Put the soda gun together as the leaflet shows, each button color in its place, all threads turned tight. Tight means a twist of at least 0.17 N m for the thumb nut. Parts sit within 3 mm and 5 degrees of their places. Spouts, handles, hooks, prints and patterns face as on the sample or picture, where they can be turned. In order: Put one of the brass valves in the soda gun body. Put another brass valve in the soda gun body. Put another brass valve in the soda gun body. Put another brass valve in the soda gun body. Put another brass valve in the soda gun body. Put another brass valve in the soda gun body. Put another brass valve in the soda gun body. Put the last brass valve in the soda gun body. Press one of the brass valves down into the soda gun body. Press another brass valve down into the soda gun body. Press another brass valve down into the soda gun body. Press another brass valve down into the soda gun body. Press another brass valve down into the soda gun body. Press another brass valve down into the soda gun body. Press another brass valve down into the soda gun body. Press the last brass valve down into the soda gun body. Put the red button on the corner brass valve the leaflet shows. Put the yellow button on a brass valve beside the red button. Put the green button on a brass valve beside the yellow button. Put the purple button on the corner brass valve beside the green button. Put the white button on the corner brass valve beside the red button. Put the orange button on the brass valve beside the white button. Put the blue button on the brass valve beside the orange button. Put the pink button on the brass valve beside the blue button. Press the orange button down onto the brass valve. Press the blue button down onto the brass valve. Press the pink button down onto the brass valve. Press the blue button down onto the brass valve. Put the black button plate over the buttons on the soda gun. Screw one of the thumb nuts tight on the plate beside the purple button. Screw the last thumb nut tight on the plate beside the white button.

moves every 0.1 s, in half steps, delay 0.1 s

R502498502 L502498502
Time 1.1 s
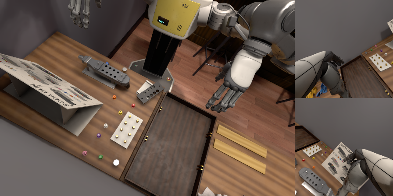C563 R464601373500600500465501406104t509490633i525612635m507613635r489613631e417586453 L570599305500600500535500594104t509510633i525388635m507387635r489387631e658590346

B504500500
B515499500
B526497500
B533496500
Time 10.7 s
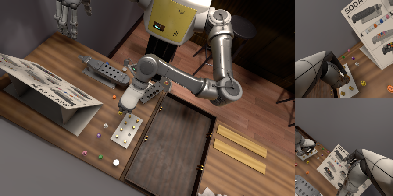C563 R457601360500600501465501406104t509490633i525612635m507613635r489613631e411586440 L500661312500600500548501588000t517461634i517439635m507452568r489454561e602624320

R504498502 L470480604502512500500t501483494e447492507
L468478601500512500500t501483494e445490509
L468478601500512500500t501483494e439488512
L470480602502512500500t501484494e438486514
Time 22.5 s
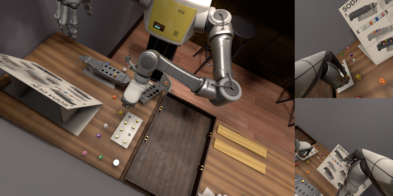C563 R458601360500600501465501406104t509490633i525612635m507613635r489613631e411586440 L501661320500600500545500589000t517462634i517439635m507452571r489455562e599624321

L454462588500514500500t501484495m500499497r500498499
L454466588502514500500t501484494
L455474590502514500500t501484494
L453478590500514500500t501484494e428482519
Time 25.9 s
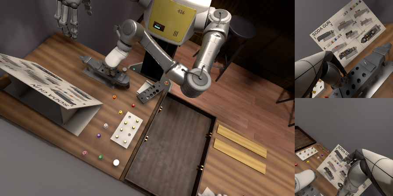C563 R458600360500600500465500406104t509490633i525612635m507613635r489613631e411586439 L480666357497600497562504578000t517460633i518439635m507451568r489453560e571627328

Lt503475489
Lt503475489
Lt502477491i504525489
L504508502t501489497i502512496
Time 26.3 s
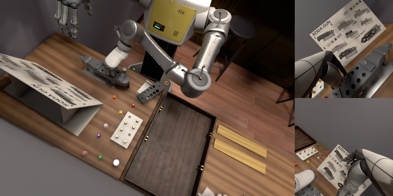C563 R458601360500600500465501406104t509490633i525612635m507613635r489613631e411586439 L480666357497600497562504578000t517460633i518439635m507451568r489453560e571627328

L502500502t500500501i501500500
L502498502t500501500i501500500
L502496502i500499500
L502480500t500500499
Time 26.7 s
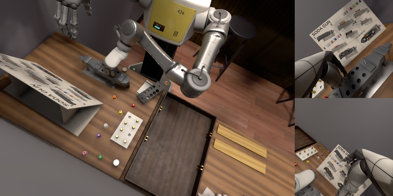C563 R457601360500600501465501406104t509490633i525612635m507613635r489613631e411586439 L480666357497600497562504578002t516462634i519438636m507451568r489453560e571627328

L504460498t500501499i499499499e496472500
L512444479500494500500t499505499i498494499m500500502r500501502e513460491
L523440450500490500500t499506501i498493500r500502505
L533454423502488500500t499504501m500501507r500503507
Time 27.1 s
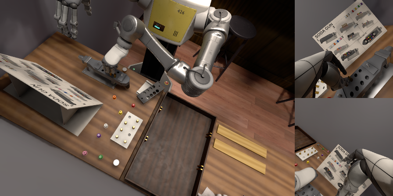C563 R457600360500600500465500406104t509490633i525612635m507613635r489613631e411586439 L481657354498600497560504580007t516466633i517434635m507451569r489454562e574620327

L541476405502486498500m500503507r500502507
L544496400502486498500m500501507r500501505
L544502400500486500500m500500506r500500503
L541512401500486500500
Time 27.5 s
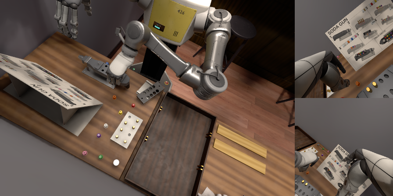C563 R458601360500600500465501406104t509490633i525612635m507613635r489613631e411586439 L489653334499600499552502585010t515468634i517430636m507454577r489457570e587619322

L541522403500486498500r500500501e555510489
L541536407500486498500
L538546411500486500500
L536556417500488500500
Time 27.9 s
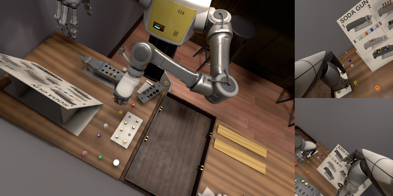C563 R458600360500600500465500406104t509490633i525612635m507613635r489613631e411586440 L497658316500600500544500590010t515468634i516430636m507453580r489457571e595621321

L533562423500488500500
L525560446500490500500
L515552473
L507534493e502516502
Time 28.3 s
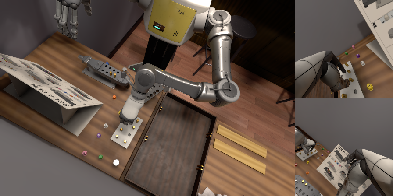C563 R458600360500600500465501406104t509490633i525612635m507613635r489613631e411586440 L504672299500600501536499593010t515468634i516430636m507453580r489457571e603630321

L502512500498498500500
hold
hold
L502518502
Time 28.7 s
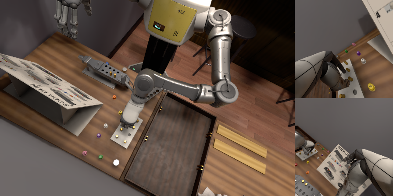C563 R457601360500600500465501406104t509490633i525612635m507613635r489613631e411586440 L504675299501600500535500594010t515468634i516430636m507453580r489457571e603630321

L502536500
L502538500
L502524500
L504512502500500502500
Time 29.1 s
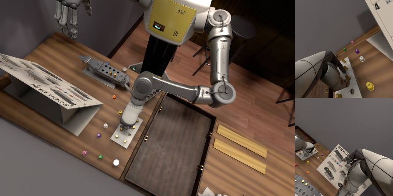C563 R458601360500600501465501406104t509490633i525612635m507613635r489613631e411586440 L503681299501600500535500594010t515468634i516430636m507453580r489457571e602634322

hold
hold
hold
Lt500499500i500502500
Lt500496500i500505500
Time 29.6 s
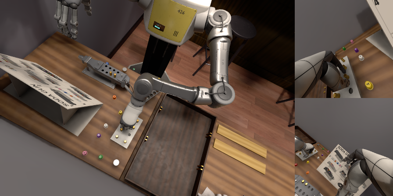C563 R458601360500600500465501406104t509490633i525612635m507613635r489613631e411586440 L504683299500600500535500594010t515468634i517430636m507453580r489457571e603635322

Li500506500
Lt501496500i501506500
Lt501497500i501506500
Lt501497500i501506500
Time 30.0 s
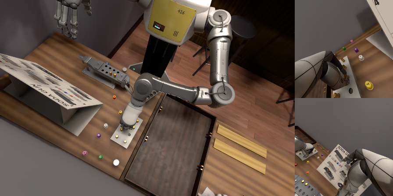C563 R458601360500600500465501406104t509490633i525612635m507613635r489613631e411586440 L504683299500600500535500594003t516464634i517437636m507453580r489457571e603635322

Lt501497500i500501499
Lt500495499i501507498
Lt501489496i502513495m500500497r500500497
Lt501484494i503519493
